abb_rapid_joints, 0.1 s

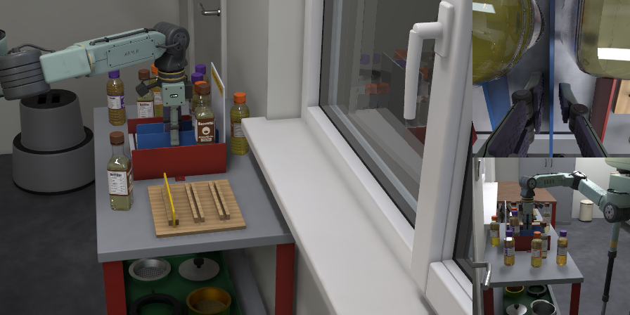R joints 88 107 -85 107 108 -89 34, 622 -253 79, 0 0 -100, -25 -97 0, 18. Torso joints 612. Base. Camera 61 -1822 816, 38 82 -43, 91 -42 0
MoveAbsJ [88.3,107.1,-85.2,107.2,107.7,-89.4,34.1], vmax, fine, tool0;
g_MoveTo 18.0;
Set_torso [611.7];
Set_base [0.0,0.0,0.0];

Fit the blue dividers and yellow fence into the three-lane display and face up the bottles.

MoveAbsJ [88.3,107.4,-84.8,107.0,108.1,-89.8,34.0], vmax, fine, tool0;
Set_base [-0.1,0.0,0.0];
